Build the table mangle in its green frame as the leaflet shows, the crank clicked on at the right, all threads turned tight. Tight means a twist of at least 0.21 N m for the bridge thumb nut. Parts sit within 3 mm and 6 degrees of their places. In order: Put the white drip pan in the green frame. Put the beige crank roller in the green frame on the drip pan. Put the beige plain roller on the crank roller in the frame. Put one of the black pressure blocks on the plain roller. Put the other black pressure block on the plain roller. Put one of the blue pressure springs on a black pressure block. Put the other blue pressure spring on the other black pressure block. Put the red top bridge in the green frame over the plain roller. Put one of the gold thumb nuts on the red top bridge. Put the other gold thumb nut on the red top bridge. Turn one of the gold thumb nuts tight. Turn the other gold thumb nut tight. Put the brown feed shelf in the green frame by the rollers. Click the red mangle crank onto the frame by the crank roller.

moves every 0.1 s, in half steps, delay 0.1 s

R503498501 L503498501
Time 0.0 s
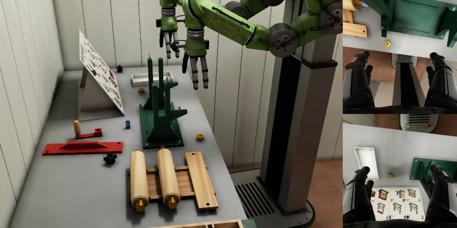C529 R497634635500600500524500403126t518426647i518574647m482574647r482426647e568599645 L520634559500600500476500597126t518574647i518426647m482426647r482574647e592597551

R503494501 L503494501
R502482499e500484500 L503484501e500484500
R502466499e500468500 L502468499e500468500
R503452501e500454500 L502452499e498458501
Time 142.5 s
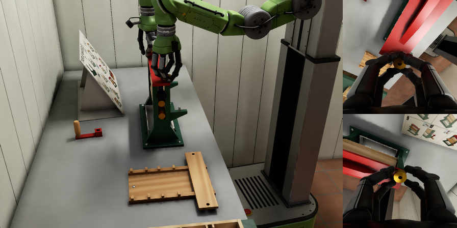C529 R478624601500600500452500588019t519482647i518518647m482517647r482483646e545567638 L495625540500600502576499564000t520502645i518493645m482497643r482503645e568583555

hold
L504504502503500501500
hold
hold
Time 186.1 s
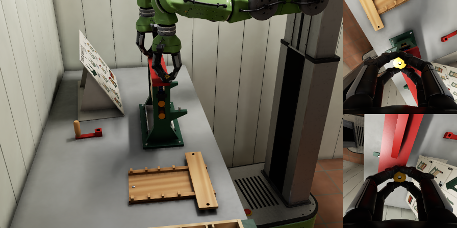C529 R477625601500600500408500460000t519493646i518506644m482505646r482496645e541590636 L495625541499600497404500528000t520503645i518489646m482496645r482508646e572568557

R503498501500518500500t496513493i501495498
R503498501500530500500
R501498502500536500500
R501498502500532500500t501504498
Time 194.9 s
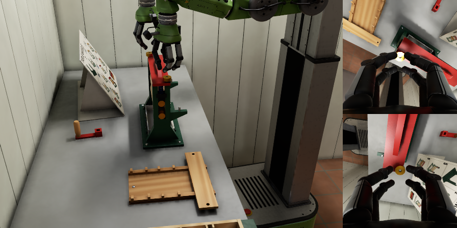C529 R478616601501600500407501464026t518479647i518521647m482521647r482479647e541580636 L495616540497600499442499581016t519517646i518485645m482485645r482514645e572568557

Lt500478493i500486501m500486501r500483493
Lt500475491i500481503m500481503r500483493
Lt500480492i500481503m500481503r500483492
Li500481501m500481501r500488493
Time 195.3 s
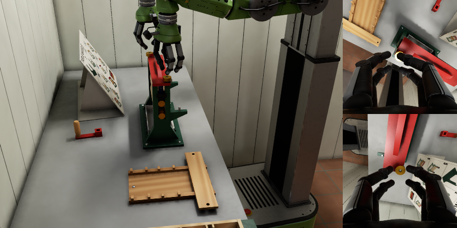C529 R478616601501600500407501464026t518479647i518521647m482521647r482479647e541580636 L495616540497600499442499581012t519497639i518469648m482469648r482503640e572568557

Li500481500m500481500r500492495
Li500481499m500481499
Li500481497m500481497
Li500482497m500483497
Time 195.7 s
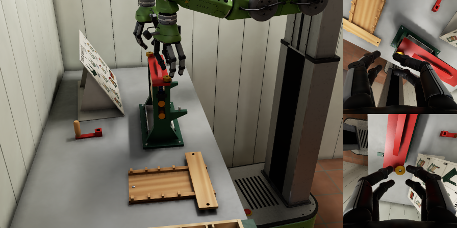C529 R478616601501600500407501464026t518479647i518521647m482521647r482479647e541580636 L495616540497600499442499581030t519492637i518446649m482447649r482493635e572568557

Li500486497m500486497
Li500490498m500491498
Li500492499m500493499
Li500494499m500494499
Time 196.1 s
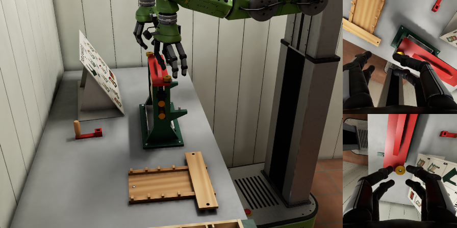C529 R478616601501600500407501464026t518479647i518521647m482521647r482479647e541580636 L495616540497600499442499581047t519492637i518430646m482431645r482493635e572568557

Li500494499m500494499
L509498492502486499500i500493498m500494499
L518496481502464499500i500493498m500494499
L528496467504440499500i500493497m500494498
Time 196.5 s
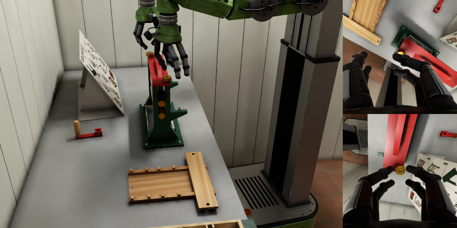C529 R478616601501600500407501464026t518479647i518521647m482521647r482479647e541580636 L496616539498600499436499577056t519492637i518421644m482422644r482493635e572568556

L536496457507420500500i500496498m500494498
L537504454508410497500
L535514455508406497500
L531528460508406497500
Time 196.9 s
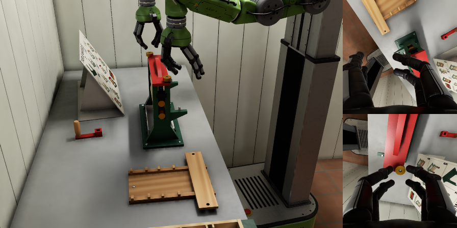C529 R478616601501600500407501464026t518479647i518521647m482521647r482479647e541580636 L503616530498600503404497527061t519492637i518416642m482415642r482493635e575571553

L529538464508406497500
L527544465506406498500
L527548468506406498500
L528548470506408498500
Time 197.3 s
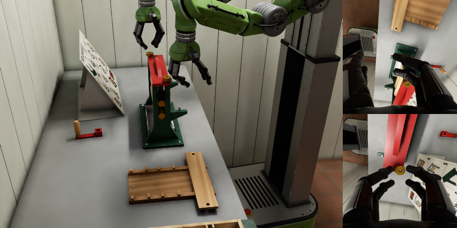C529 R478616601501600500407501464026t518479647i518521647m482521647r482479647e541580636 L509625522495600507409499459061t519492637i518415641m482415642r482493635e579579551

L528548470508408497500
L527548468508406497500
L527548468506406498500
L526548471506406498500
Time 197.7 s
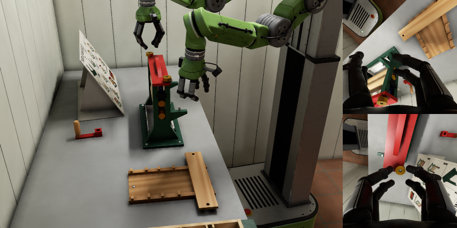C529 R478616601501600500407501464026t518479647i518521647m482521647r482479647e541580636 L514635515492599508456504410061t519492637i518415641m482415642r482493635e583588550

L526548471506406498500
L525548469506406498500
L527550468507406500500
L528548470507406500500
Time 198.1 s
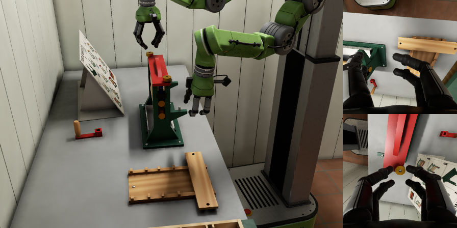C529 R478616601501600500407501464026t518479647i518521647m482521647r482479647e541580636 L520648507488599506533510406061t519492637i518415641m482415642r482493635e589597550

L526548471506406498500
L526548471506406498500
L528548470506406498500
L525546469507406500500
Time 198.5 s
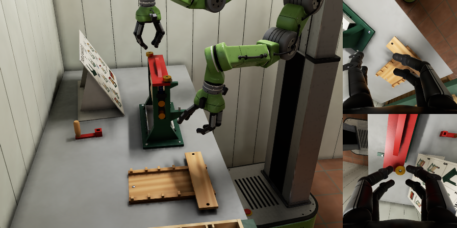C529 R478616601501600500407501464026t518479647i518521647m482521647r482479647e541580636 L525657501486599503581513442061t519492637i518415641m482415642r482493635e591600550

L526546471507408500500
L522540476506420498500
L517530482503438498500
L511516491502464499500
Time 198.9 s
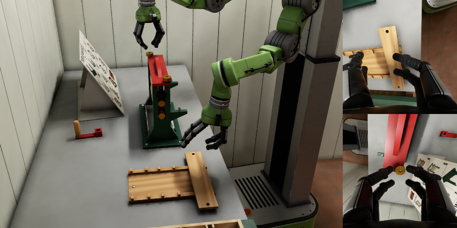C529 R478616601501600500407501464026t518479647i518521647m482521647r482479647e540580636 L530667495486599500599514501061t519492637i518415641m482415642r482493635e593602550

L505504497500486500500
hold
hold
L502516489
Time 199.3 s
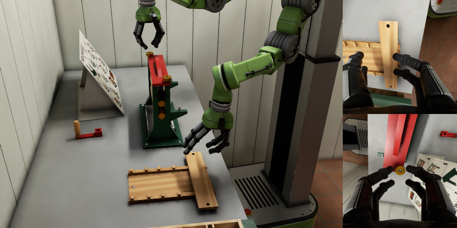C529 R478616601501600500407501464026t518479647i518521647m482521647r482479647e540580636 L530668494487599499598513512061t519492637i518415641m482415642r482493635e593602550

L504536473
L505550461
L506556455498502501500
L506554462
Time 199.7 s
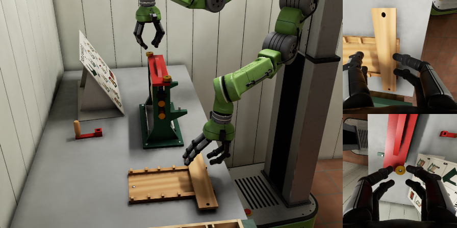C529 R478616601501600500407501464026t518479647i518521647m482521647r482479647e540580636 L531677487487599499598513512061t519492637i518415641m482415642r482493635e591602546

L504548473
L503538486
L502526496
L504512502
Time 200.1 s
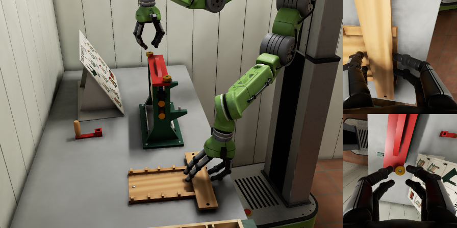C529 R478616601501600501407501464026t518479647i518521647m482521647r482479647e541580636 L532687482487599499599513511061t519492637i518415641m482415642r482493635e587601540

L501502502
hold
hold
Li500506503m500505502
Li500512504m500508503
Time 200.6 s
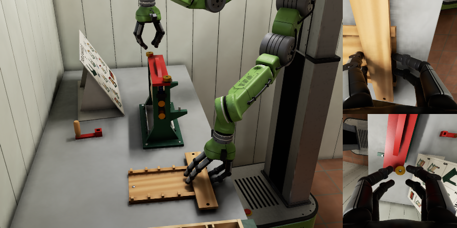C529 R478616601501600501407501464026t518479647i518521647m482521647r482479647e541580636 L532688482487599498598513511061t519492637i518416642m482415642r482493635e587601539

Li500511504m500508503
Li500511503m500508502
Li500515504m500509502
R502498503 Lt500497497i500517505m500510503
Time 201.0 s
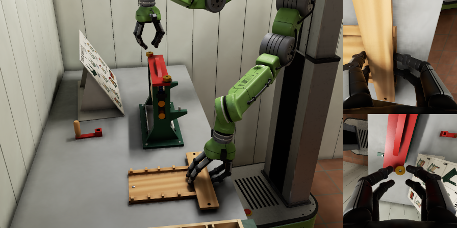C529 R478616601501600500407501464026t518479647i518521647m482521647r482479647e541580636 L531688482487599498598514511053t519494638i518424644m482424645r482494635e587601539

Lt500494493i500521505m500513503r500498499
Lt500491490i500523506m500516504r500496498
Lt499489488i500524505m500517504r500494497
Lt499485486m500520504r500492495
hold
